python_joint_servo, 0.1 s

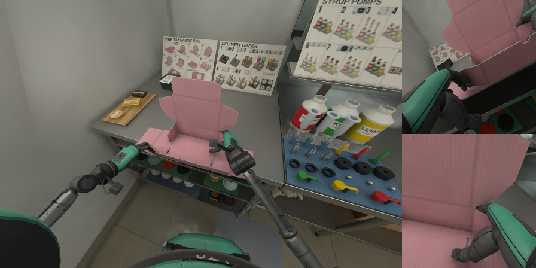R joints 9 13 -33 109 -13 -49 69, 512 -4 24, 36 48 -80, 92 -30 24, 77, tips 23 4 125, 22 98 125, 4 94 125, -12 91 122, -28 92 108. L joints -34 38 15 123 71 -22 -25, 400 283 15, 42 -30 -85, -85 18 -49, 60, tips 15 -9 124, 24 -83 125, 6 -84 125, -9 -40 66, -21 -40 59. Torso joints 272. Base. Head 7 42. Camera 117 17 507, 67 9 -73, 12 -99 -1
right.servo_j([0.162, 0.225, -0.573, 1.904, -0.219, -0.863, 1.204])
right.gripper.move(0.077)
right.move_thumb(0.023, 0.004, 0.125)
right.move_index(0.022, 0.098, 0.125)
right.move_middle(0.004, 0.094, 0.125)
right.move_ring(-0.012, 0.091, 0.122)
right.move_little(-0.028, 0.092, 0.108)
left.servo_j([-0.601, 0.658, 0.256, 2.149, 1.238, -0.383, -0.433])
left.gripper.move(0.060)
left.move_thumb(0.015, -0.009, 0.124)
left.move_index(0.024, -0.083, 0.125)
left.move_middle(0.006, -0.084, 0.125)
left.move_ring(-0.009, -0.040, 0.066)
left.move_little(-0.021, -0.040, 0.059)
torso.move(0.272)
base.move(0.000, 0.000, 0.000)
head.move(0.120, 0.733)

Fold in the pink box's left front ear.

right.servo_j([0.151, 0.211, -0.580, 1.872, -0.265, -0.836, 1.219])
right.gripper.move(0.081)
right.move_thumb(0.015, 0.000, 0.125)
right.move_index(0.021, 0.097, 0.126)
right.move_ring(-0.013, 0.092, 0.122)
left.servo_j([-0.448, 0.676, 0.226, 2.177, 1.012, -0.625, -0.150])
left.move_thumb(0.016, -0.008, 0.125)
left.move_index(0.024, -0.084, 0.125)
left.move_middle(0.006, -0.085, 0.125)
